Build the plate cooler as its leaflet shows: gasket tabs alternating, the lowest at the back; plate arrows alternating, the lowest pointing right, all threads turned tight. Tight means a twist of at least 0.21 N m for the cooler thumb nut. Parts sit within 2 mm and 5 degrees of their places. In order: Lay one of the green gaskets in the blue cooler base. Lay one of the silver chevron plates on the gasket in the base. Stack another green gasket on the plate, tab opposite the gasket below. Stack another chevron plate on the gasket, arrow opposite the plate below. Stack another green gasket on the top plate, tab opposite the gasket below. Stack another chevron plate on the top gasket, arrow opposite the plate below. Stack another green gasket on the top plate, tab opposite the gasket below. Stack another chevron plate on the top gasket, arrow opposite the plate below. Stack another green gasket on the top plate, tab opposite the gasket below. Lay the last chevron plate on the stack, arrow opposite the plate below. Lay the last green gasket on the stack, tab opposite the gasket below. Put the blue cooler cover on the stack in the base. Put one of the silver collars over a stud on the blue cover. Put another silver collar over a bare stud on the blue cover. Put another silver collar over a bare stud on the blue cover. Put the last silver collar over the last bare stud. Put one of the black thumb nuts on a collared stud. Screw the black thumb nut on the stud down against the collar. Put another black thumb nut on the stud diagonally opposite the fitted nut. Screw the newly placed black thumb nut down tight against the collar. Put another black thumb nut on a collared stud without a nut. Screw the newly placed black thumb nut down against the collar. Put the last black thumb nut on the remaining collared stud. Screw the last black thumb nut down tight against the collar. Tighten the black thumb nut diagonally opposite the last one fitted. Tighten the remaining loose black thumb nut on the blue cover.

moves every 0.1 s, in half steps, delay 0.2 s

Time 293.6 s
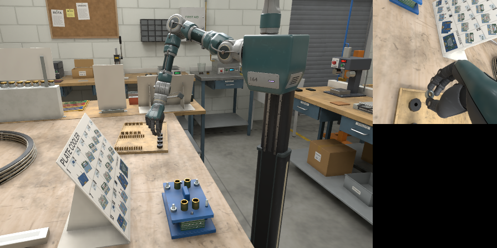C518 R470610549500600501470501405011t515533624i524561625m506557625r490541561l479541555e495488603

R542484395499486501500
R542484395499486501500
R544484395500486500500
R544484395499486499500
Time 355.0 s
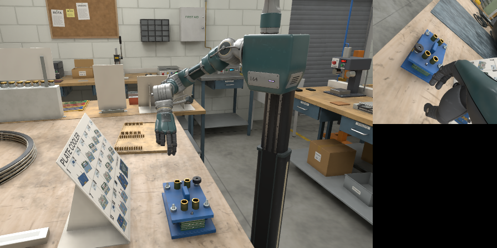C518 R487601482500600499519499402035t514522624i524572625m507572625r491540566l479539560e490557585

R461516599500460500500
R466518601501460501500
R470520602501460501500
R474522604501458501500
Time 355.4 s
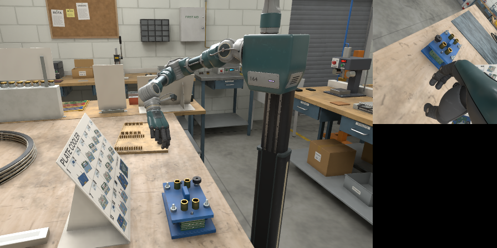C518 R478604503500600499545499411035t514522624i524572625m507572625r491540566l479539560e490541597

R477524604501458501500
R480524604501460501500
R482526604501460501500
R488524604501460501500
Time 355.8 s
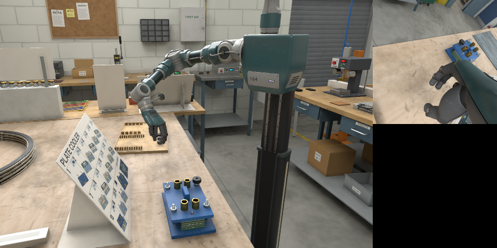C518 R472609525500600499569499428035t514522624i524572625m507572625r491540566l479539560e491530603

R492524603501460501500
R498524600501460501500
R502524599501458501500
R505522596501458501500
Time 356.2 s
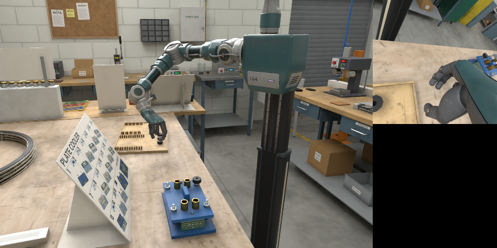C518 R469614546500600499587499450035t514522624i524572625m507572625r491540566l479539560e490520604

R508520591501462501500
R508514561501474501500
hold
hold
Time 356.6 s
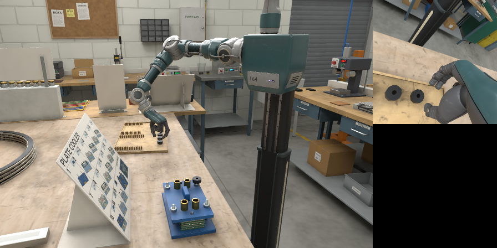C518 R469618566500600499597499475035t514522624i524572625m507572625r491540566l479539560e489514603

hold
R503510500
R501524501
R501530501
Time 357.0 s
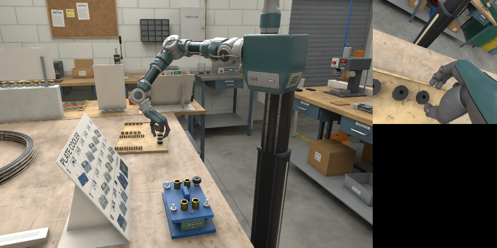C518 R469619567500600499598500478035t515522624i524572625m507572625r491540566l479539560e489513603

R500528503
R501526501
R503524500
hold
